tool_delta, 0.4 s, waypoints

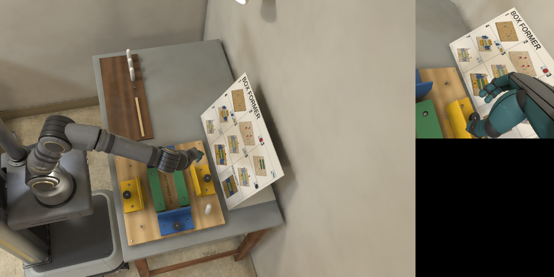R 52 1224 562, 2 100 0, 75 -2 67, 42, tips 12 12 104, 20 66 105, 5 66 105. Base. Camera 1375, 8 88 47, 100 -9 0

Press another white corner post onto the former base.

R666537495501501500501t500500500i500500500m499500500 B500500500
